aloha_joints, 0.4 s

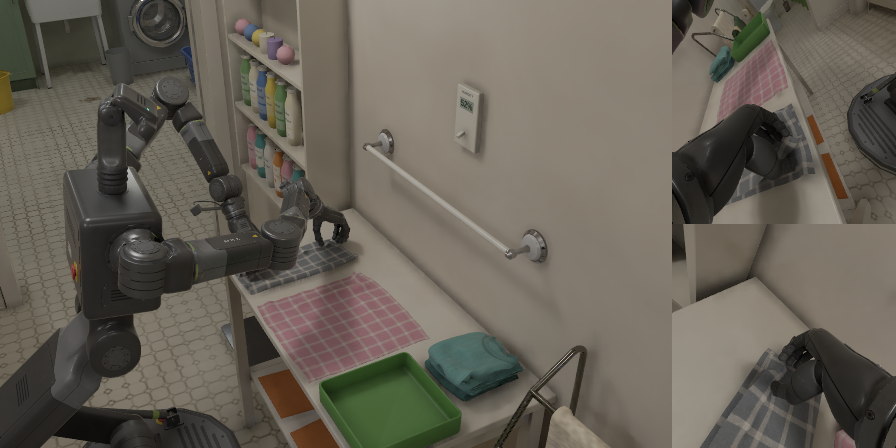R joints 87 -8 -87 54 46 -65 61, 632 134 766, 0 2 -100, 99 16 0, 34, tips 15 22 124, 21 71 125, 4 71 125, -12 72 121, -28 74 109. L joints 130 40 -148 126 -72 11 155, 367 111 769, 0 0 -100, -14 99 0, 34, tips 15 -22 124, 21 -72 125, 4 -72 125, -12 -72 122, -28 -74 109. Torso joints 183. Base. Camera -90 -1461 1841, 37 78 -50, 90 -44 -2
[2.264, 0.693, -2.580, 2.207, -1.254, 0.193, 2.712, 0.36, 0.015, -0.022, 0.124, 0.021, -0.072, 0.125, 0.004, -0.072, 0.125, -0.012, -0.072, 0.122, -0.028, -0.074, 0.109, 1.516, -0.133, -1.526, 0.947, 0.804, -1.128, 1.069, 0.36, 0.015, 0.022, 0.124, 0.021, 0.071, 0.125, 0.004, 0.071, 0.125, -0.012, 0.072, 0.121, -0.028, 0.074, 0.109, 0.183, 0.000, 0.000, 0.000]

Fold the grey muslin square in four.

[2.264, 0.692, -2.580, 2.207, -1.255, 0.193, 2.713, 0.36, 0.015, -0.023, 0.124, 0.021, -0.072, 0.125, 0.004, -0.072, 0.125, -0.012, -0.072, 0.121, -0.028, -0.074, 0.109, 1.513, -0.156, -1.534, 0.923, 0.777, -1.162, 1.126, 0.36, 0.015, 0.022, 0.124, 0.021, 0.072, 0.125, 0.004, 0.071, 0.125, -0.012, 0.072, 0.121, -0.028, 0.074, 0.109, 0.183, 0.000, 0.000, 0.000]
